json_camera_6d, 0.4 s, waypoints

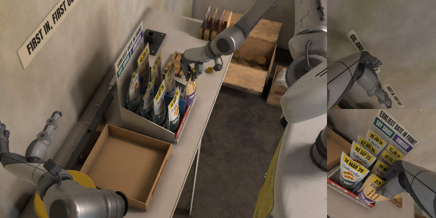R 97 -119 1481, -4 60 80, -93 -31 18, 0, tips 16 39 135, 25 53 135, 7 53 136, -12 52 131. L -274 24 806, -9 -80 59, 97 -21 -14, 104, tips 9 10 133, 25 -112 135, 7 -113 135, -11 -113 131. Base. Camera 1294, 0 -61 -79
{"right": {"position": [0.097, -0.119, 1.481], "rotation": [-0.354, 0.739, -0.573, -0.934, -0.305, 0.184], "gripper": 0.000, "thumb": [0.016, 0.039, 0.135], "index": [0.025, 0.053, 0.135], "middle": [0.007, 0.053, 0.136], "ring": [-0.012, 0.052, 0.131]}, "left": {"position": [-0.274, 0.024, 0.806], "rotation": [-0.238, -0.559, -0.794, 0.968, -0.209, -0.143], "gripper": 0.104, "thumb": [0.009, 0.010, 0.133], "index": [0.025, -0.112, 0.135], "middle": [0.007, -0.113, 0.135], "ring": [-0.011, -0.113, 0.131]}, "base": [0.000, 0.000, 0.000]}

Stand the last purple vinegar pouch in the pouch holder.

{"right": {"position": [0.094, -0.121, 1.481], "rotation": [-0.354, 0.739, -0.573, -0.934, -0.305, 0.184], "gripper": 0.000, "thumb": [0.018, 0.048, 0.132], "index": [0.024, 0.048, 0.134], "middle": [0.006, 0.051, 0.135], "ring": [-0.011, 0.051, 0.131]}, "left": {"position": [-0.274, 0.025, 0.805], "rotation": [-0.237, -0.558, -0.795, 0.968, -0.208, -0.142], "gripper": 0.104, "thumb": [0.009, 0.010, 0.133], "index": [0.025, -0.112, 0.135], "middle": [0.007, -0.113, 0.135], "ring": [-0.011, -0.113, 0.131]}, "base": [0.000, 0.000, 0.000]}
